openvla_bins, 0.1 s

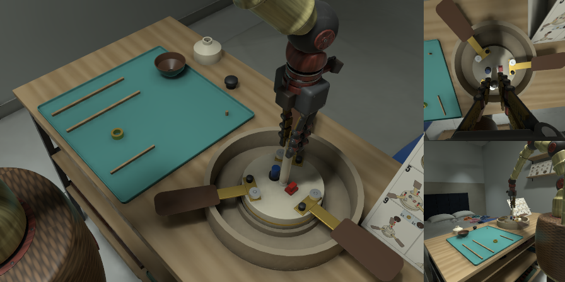R 164 3 881, 1 67 74, 60 59 -54, 18. Base. Camera 868, -1 -67 -74

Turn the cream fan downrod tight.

128 127 128 128 129 129 65 128 128 128
